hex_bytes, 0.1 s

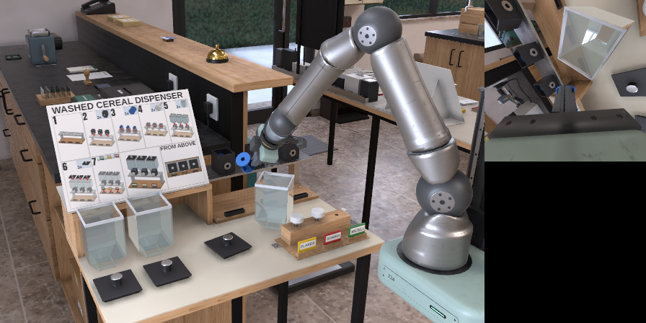R 40 585 1438, -32 75 58, 4 62 -78, 1. Base. Camera 809, 0 38 93, 100 0 0

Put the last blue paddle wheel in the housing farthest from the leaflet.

85279A7E58047FE726FFF800800800
